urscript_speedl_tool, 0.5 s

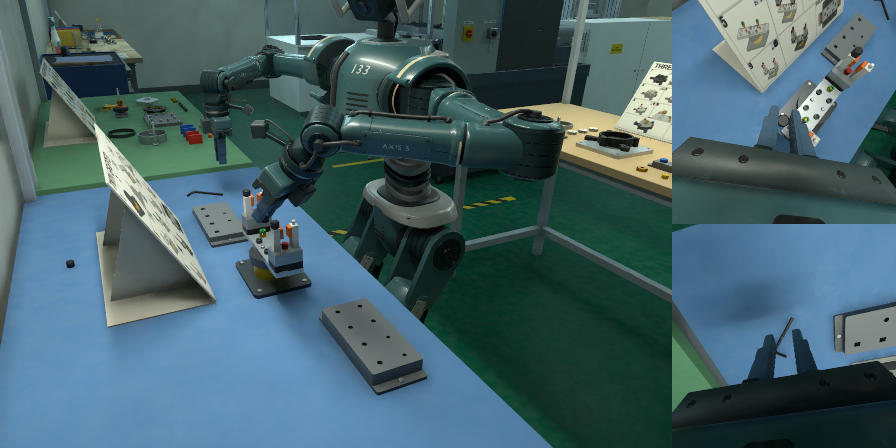R -318 451 1422, 0 100 -1, 43 -1 -90, 23. L -124 367 848, -51 79 35, 57 1 82, 15. Base. Camera 556, 0 42 91, 100 -1 0

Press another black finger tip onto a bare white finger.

speedl(in_tool([0.000, 0.000, 0.000, 0.00, 0.00, 0.00]), a=5) # right
rq_move(201) # right
speedl(in_tool([-0.024, 0.102, -0.008, -0.27, 0.00, 0.32]), a=5) # left
rq_move(255) # left
set_base([0.000, 0.000, 0.000])
